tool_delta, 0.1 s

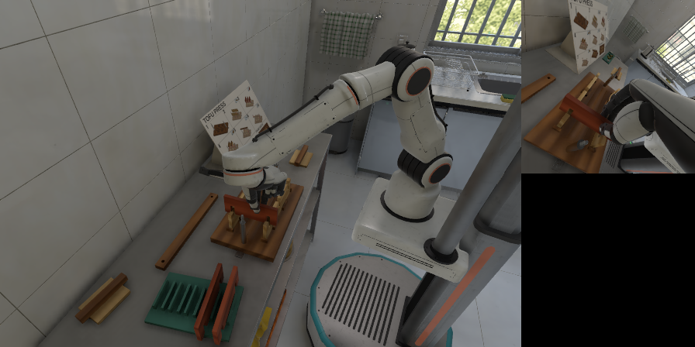R -7 654 661, 2 100 2, 35 -3 94, 6, tips 22 53 176, 34 80 178, 10 80 178, -14 61 80, -31 59 72. Base. Camera 799, 0 63 78, 100 0 0

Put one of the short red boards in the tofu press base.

R500499504500500500494t503533486i497484494m498483491r500500500l501500500
